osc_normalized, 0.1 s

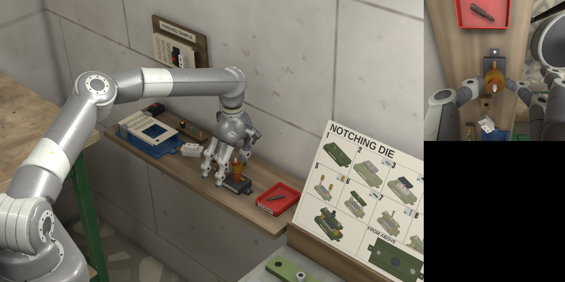R 739 210 90, 0 0 -100, -98 -18 0, 35, tips 0 -30 175, 30 95 176, 0 28 177, -30 95 176. Base. Camera -141 -1206 1350, 40 71 -58, 84 -53 -6

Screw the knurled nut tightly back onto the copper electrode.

[0.000, 0.000, 0.000, 0.007, 0.001, -0.304, 0.74, 0.000, -0.026, 0.013, 0.000, 0.000, 0.000, 0.000, 0.037, 0.018, 0.000, 0.000, 0.000, 0.000, 0.000, 0.000]
